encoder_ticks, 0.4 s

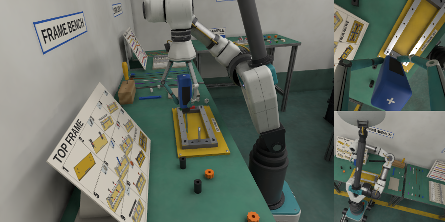R joints 148 5 -89 95 -51 91 84, 370 149 182, 0 0 -100, -99 -11 0, 39, tips 0 -21 198, 23 14 199, -26 14 199. Torso joints 129. Base. Camera 344 847 510, 11 -88 -46, -99 -9 -7
3732,2105,1038,3131,1473,3085,3007,39,0,-21,198,23,14,199,-26,14,199,129,0,0,2048

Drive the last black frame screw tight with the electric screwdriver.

3731,2094,1035,3113,1468,3086,3000,24,-1,-18,196,-4,8,191,3,9,191,130,0,0,2048
